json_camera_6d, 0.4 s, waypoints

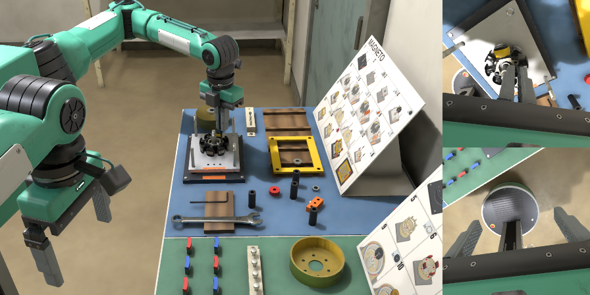R -192 130 607, 2 82 56, -31 54 -78, 110. L 3 -61 1203, 3 82 57, 77 35 -54, 6. Base. Camera 731, -2 -82 -57
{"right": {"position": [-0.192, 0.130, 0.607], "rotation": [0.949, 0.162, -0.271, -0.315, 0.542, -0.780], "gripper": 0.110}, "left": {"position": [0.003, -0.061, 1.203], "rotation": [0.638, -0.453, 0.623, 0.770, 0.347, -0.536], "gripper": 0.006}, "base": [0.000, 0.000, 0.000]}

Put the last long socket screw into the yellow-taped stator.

{"right": {"position": [-0.192, 0.130, 0.607], "rotation": [0.949, 0.162, -0.271, -0.315, 0.543, -0.779], "gripper": 0.110}, "left": {"position": [0.003, -0.055, 1.207], "rotation": [0.638, -0.453, 0.623, 0.769, 0.348, -0.536], "gripper": 0.000}, "base": [0.000, 0.000, 0.000]}
